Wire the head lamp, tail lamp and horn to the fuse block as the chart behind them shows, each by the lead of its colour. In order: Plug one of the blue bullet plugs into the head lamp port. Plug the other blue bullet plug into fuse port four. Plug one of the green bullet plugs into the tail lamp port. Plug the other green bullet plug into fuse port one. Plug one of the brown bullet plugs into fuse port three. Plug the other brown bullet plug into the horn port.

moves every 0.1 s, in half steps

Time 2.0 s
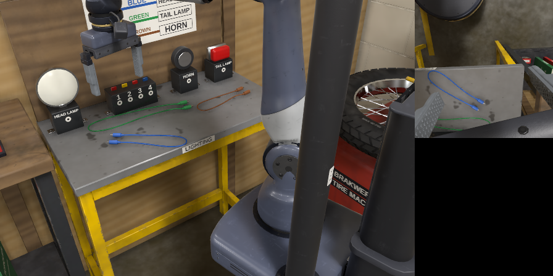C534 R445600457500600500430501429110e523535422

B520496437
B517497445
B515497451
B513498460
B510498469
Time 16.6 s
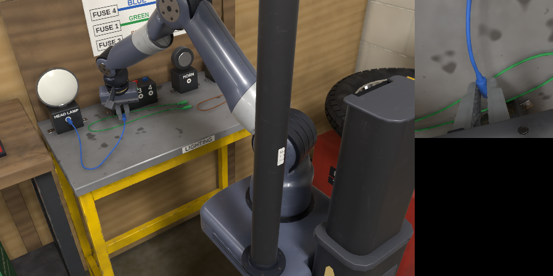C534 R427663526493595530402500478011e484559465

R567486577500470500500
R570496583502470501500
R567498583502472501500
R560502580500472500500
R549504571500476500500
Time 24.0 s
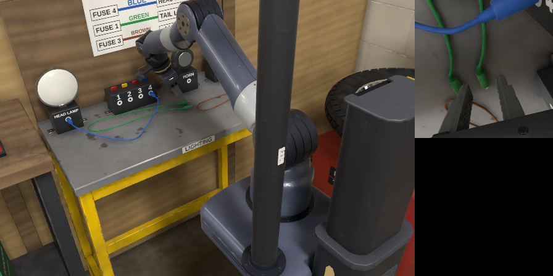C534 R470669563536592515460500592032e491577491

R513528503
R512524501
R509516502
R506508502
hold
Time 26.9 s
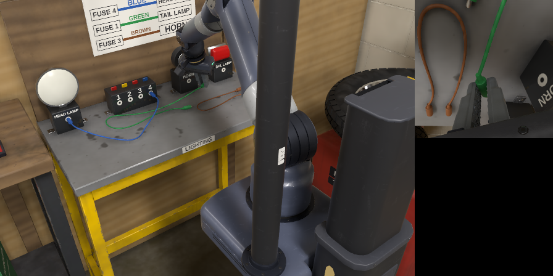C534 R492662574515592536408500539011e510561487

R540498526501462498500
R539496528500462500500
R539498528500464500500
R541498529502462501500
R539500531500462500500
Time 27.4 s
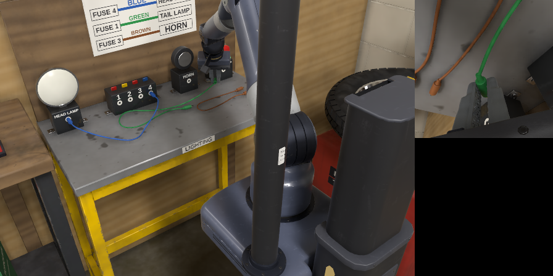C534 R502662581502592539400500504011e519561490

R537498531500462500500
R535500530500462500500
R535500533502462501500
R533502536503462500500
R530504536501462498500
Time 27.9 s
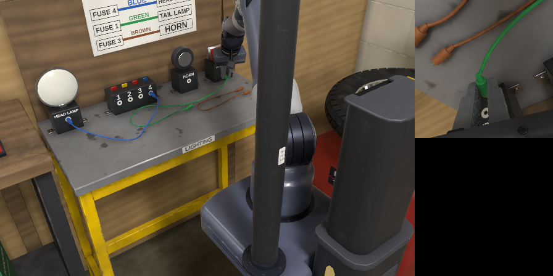C534 R511662591488592537405500469011e527565496

R520504536500466500500
R511504534500470500500
R502506527502476501500
R495504516502482501500
R497502508
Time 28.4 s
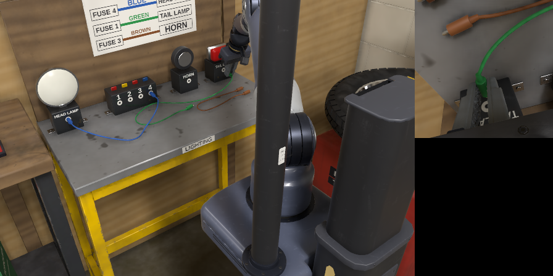C534 R514664599478592533416500446011e531574503

hold
hold
hold
hold
R501498508498498499500
R501498518497498498500
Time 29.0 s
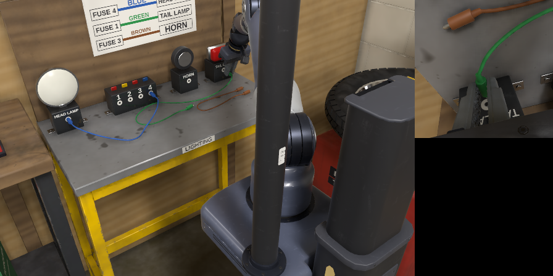C534 R514664601479592532417500445011e531575504

R497500520497500498500
R495498516
R492498514
R492496514
R490498513
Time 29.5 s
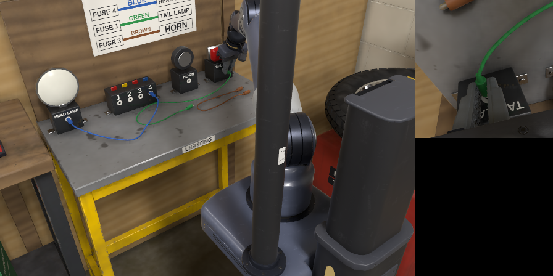C534 R512664605480593531416500445011e530581507

R490496513
R488496516
R486496517
R488498516
hold
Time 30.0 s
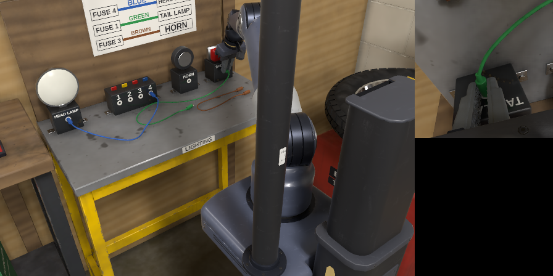C534 R511664607480593530416500445011e529585509

hold
R496496505
R497496500
R500496497
R502496494
hold
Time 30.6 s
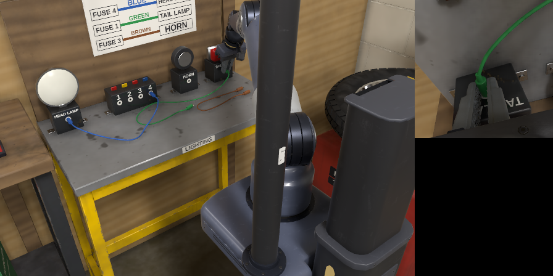C534 R511664607480593531416500445011e529583508

hold
R501496496498500499521
hold
R501496496
hold
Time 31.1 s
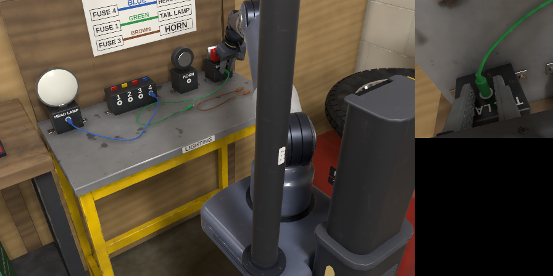C534 R511664607480593531416500445031e529583508

hold
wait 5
R501498496
hold
R500496497
hold
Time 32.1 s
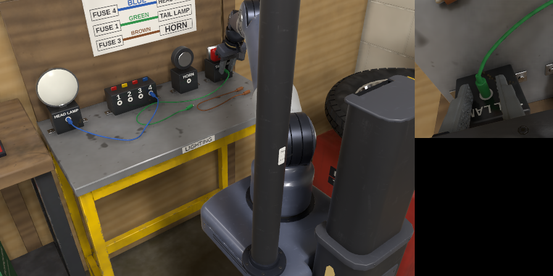C534 R511664606480593531416500445032e529583508

hold
R505478491
R508458481500502500500
R502450468500514500500
R490458457500526500500
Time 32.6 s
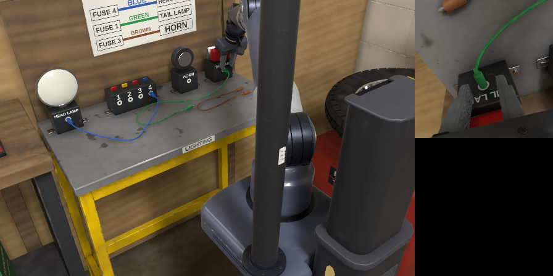C534 R511656602482593532413500452032e529576504

R473476446498532499500
R464492442497534500500
R457500438497536500500
R457500438498536499500
R457502438498534499500
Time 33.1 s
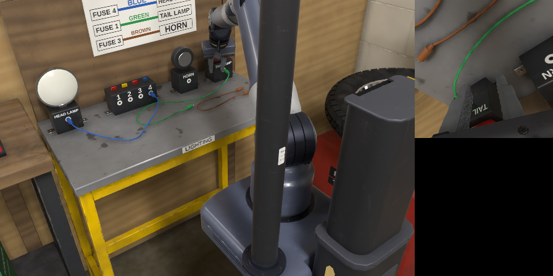C534 R501655586494593535402500482032e522563493

R458502440497534500500
R458502440497536500500
R458500440497536500500
R458502440497536500500
R458502440497536500500
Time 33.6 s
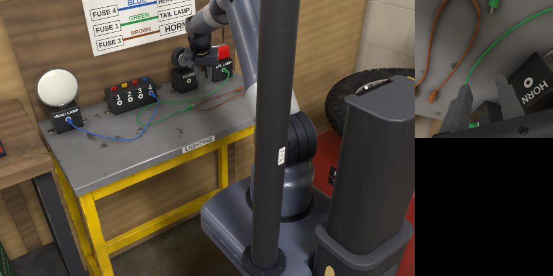C534 R489656571505594533401500515032e514557484

R457504438497536500500
R457504441497536500500
R460508441497536500500
R460512444497536500500
R465522450496532502500
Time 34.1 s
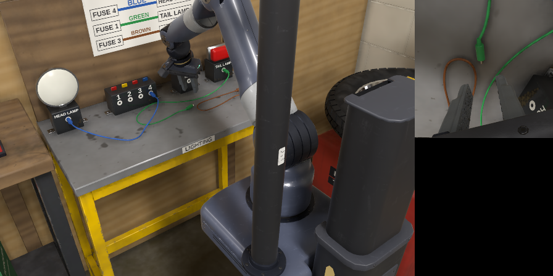C534 R478658555515595528412500547032e506555478

R476532463499528502500
R489532481499522502500
R500526497499516502500
R503516502
R503504500500502500500
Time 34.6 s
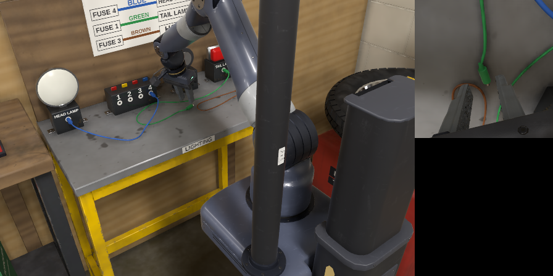C534 R476665552518595525419500559032e501559480

hold
hold
R505512504500500500488
R507526508500502500500
R507532508
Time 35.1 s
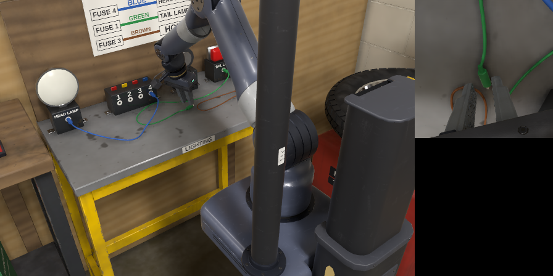C534 R476669553519595525420500560020e501560482

R507530508
R506524505
R506518502
hold
hold
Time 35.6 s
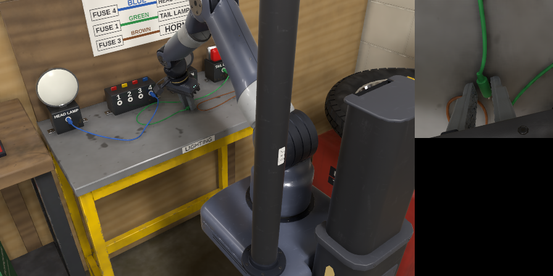C534 R477674554519595525420500560020e500563485

R501498498
hold
R501500498500500500480
hold
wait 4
R501480498500498500500
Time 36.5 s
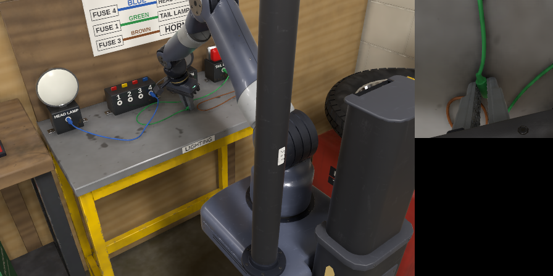C534 R477674554519595525420500560012e500563485

R500460500500492500500
R494446498502482501500
R485444493500474500500
R468450485500468500500
R452462480500466500500
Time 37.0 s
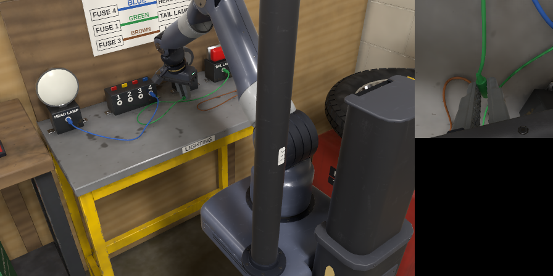C534 R473661553514595528410500544012e502557478

R443474478500464500500
R439482478499464502500
R437490476499466502500
R436494475500466500500
R437496476502464501500
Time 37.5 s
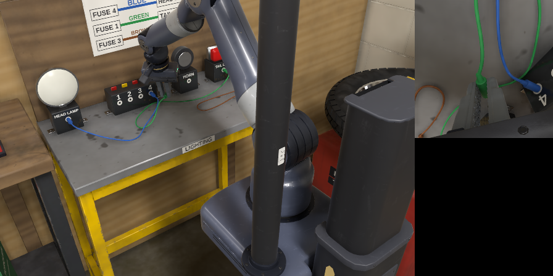C534 R457657547505595530401501513012e498555474

R437498476500464503500
R438498475499466502500
R436500475500466500500
R436500475500466500500
R439500478500466500500
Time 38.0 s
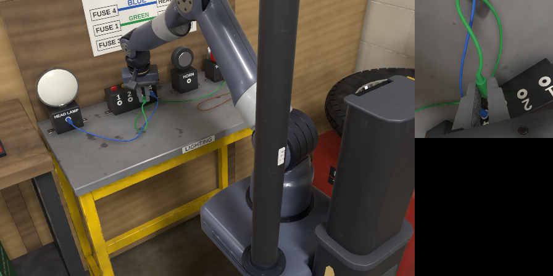C534 R439657541495595530402501480012e492557471

R439502478500466503500
R440508479500466503500
R444516487500468500500
R456522498500472500500
R472522506499478502500
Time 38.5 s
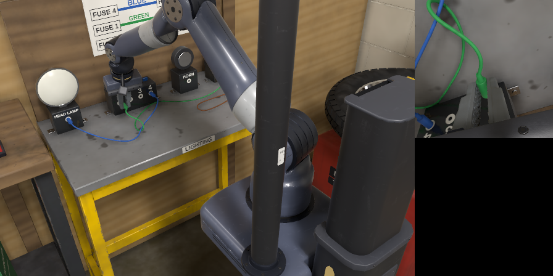C534 R423661537486595527412500452012e486562472

R487518510500484503500
R497510508502492501500
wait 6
R503498500
hold
hold
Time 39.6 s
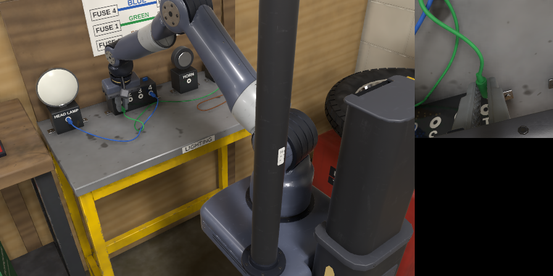C534 R421664539483595526416500446012e485565474

R503498512
R503500525
R502500527
R498500522
R495498516
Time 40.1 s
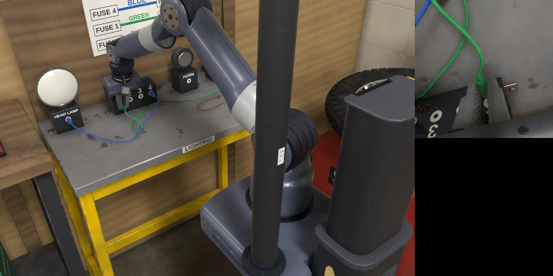C534 R421664544483595526416500446012e484568477

R492498514
R492498514
R493498515
R491498518
R490498520
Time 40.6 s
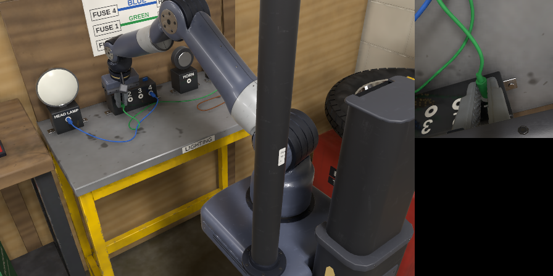C534 R419664546484596525416500446012e483571479

R491498518
hold
hold
R497498508
R500498503
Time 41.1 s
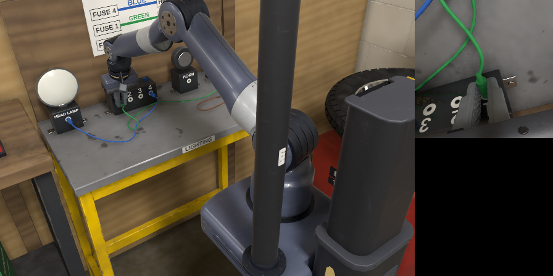C534 R419664547484595525416500446012e482572479

R503498500
R505498497
hold
hold
R505498497500500500520
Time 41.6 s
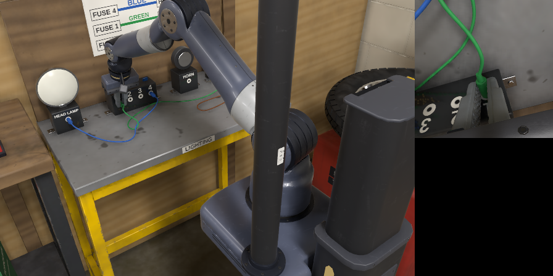C534 R419664547483595526416500446013e483570478

hold
hold
hold
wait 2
R506476495
R517454491500502500500
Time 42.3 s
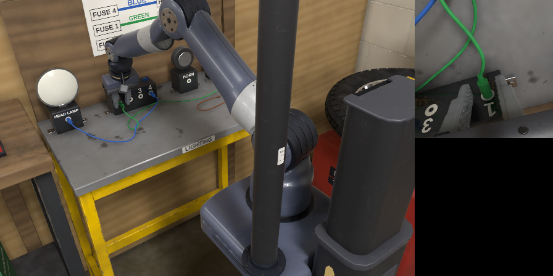C534 R420663546483595526416500446032e484569478

R542448498500516500500
R568460510498528499500
R586478524498534499500
R594492533500538500500
R599500536500540500500
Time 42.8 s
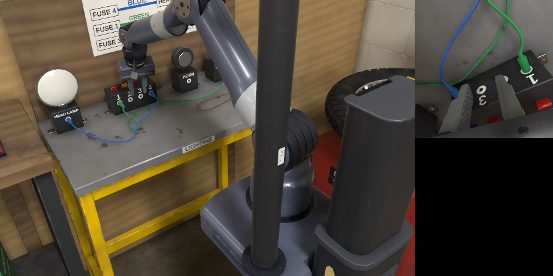C534 R437654550490595529405500468032e493560476

R600502538500538500500
R597502535500538500500
R599500536500538500500
R596500537500538500500
R597500538501538498500
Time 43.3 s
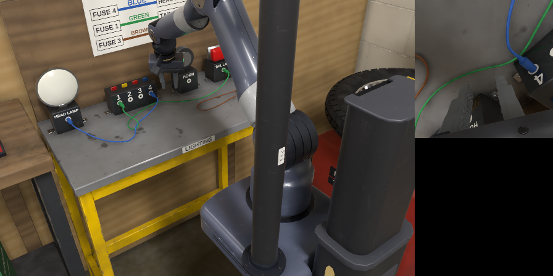C534 R463655560500595531400499504032e502558480

R599500536501538498500
R597500535500538500500
R599502536500538500500
R599504536498538499500
R596504537500538500500
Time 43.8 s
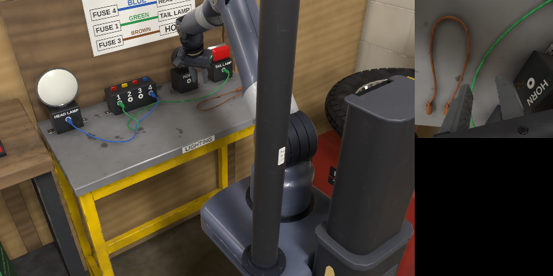C534 R490656570511595528408500538032e511559485

R597504538501538498500
R596508537501538498500
R593512534500538500500
R587518532500534500500
R573524529500530500500
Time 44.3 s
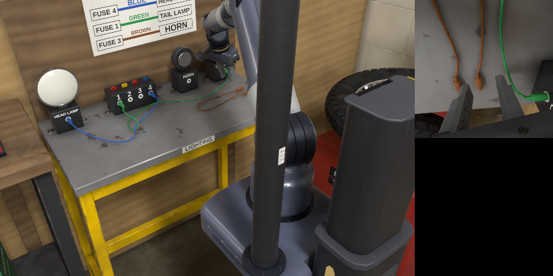C534 R515659580520595522427500568032e520564494

R550530521501524498500
R529530512501518498500
R510518503
R503504500500502500500
hold
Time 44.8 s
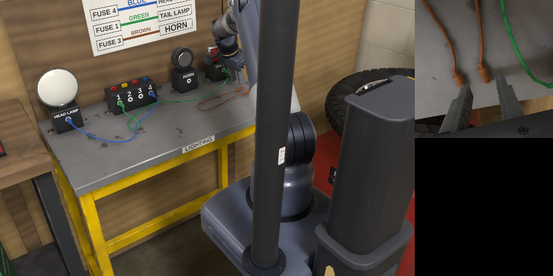C534 R522665584524595520436500577032e522569499

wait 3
R500498497
hold
R500498497
hold
hold
R504512501
R506528505
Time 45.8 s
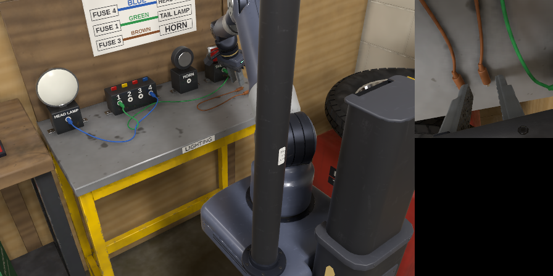C534 R522667584524595520436500577032e522570499

R508534506
R509530505
R508524503
R506518502500502500500
hold
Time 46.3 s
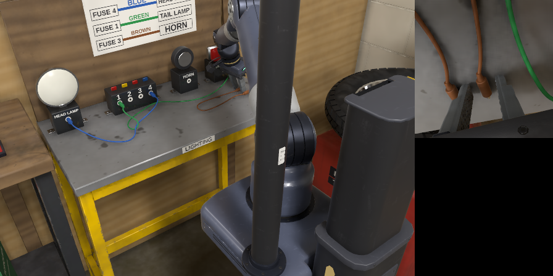C534 R524674585524595519437500578032e522575502

R501502498
hold
hold
R501498498500500500468
hold
hold
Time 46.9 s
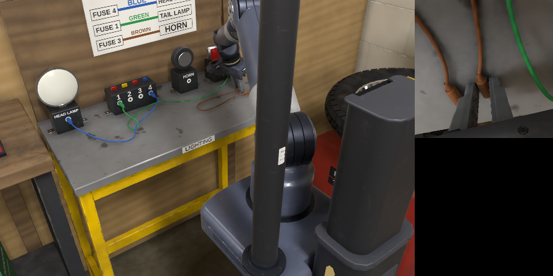C534 R524674585524595519437500578013e522575503

hold
hold
hold
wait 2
R498476499500496500500
R495454496500490500500
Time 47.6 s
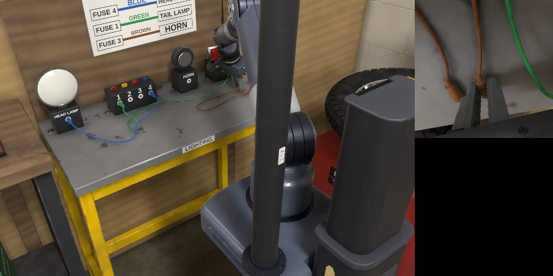C534 R524671586524595520435500576011e522574502

R481440488502480501500
R463440479500470500500
R442450470500466500500
R427466463500464500500
R421480461500462500500
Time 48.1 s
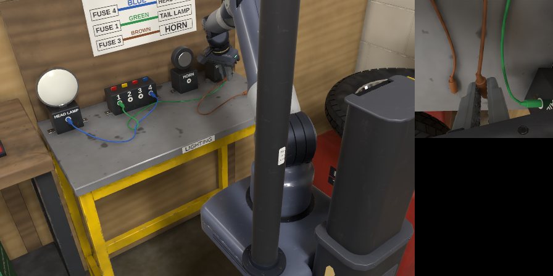C534 R510659579517595526416500554011e519563493

R418486462500462500500
R420490460500462500500
R418492459500464500500
R418496459499464502500
R418498459499462502500
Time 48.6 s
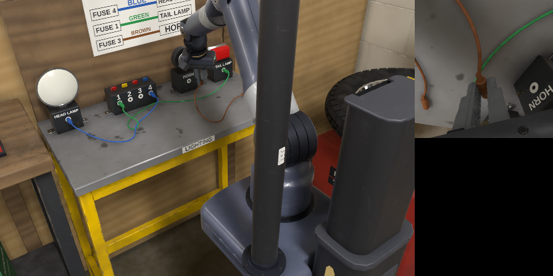C534 R487657568507595530402500522011e512558485

R420498460500462500500
R420498460500464500500
R418498459500464503500
R418500459500462503500
R420500460500462500500
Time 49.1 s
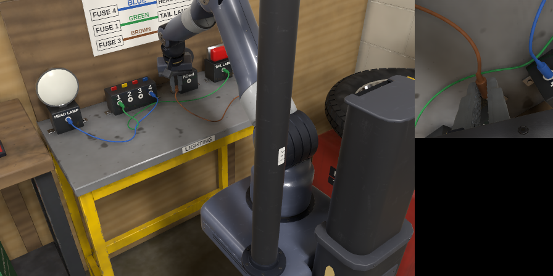C534 R464657558496595531401500487011e505556479

R420500460500464500500
R420502460499462502500
R420506463499462502500
R425514469500466500500
R436520481502470501500
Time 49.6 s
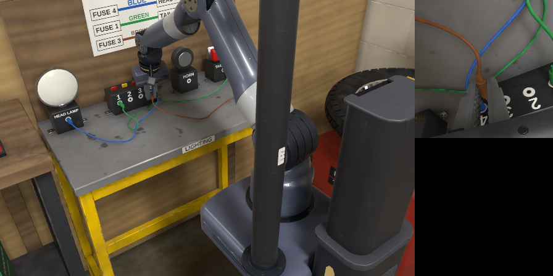C534 R443660548487595528411501455011e496558476

R455522496500476503500
R475522509499484502500
R491514508500492500500
hold
hold
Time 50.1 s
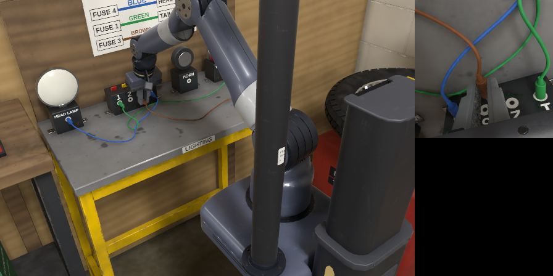C534 R438664549483595526416500446011e493563479

hold
hold
hold
R503498500
R504498501
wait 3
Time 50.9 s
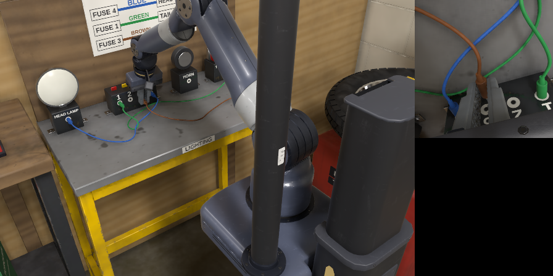C534 R438664550483595526416500446011e493563479

R501500511
R501500521
R499502524
R497500520
R494498518
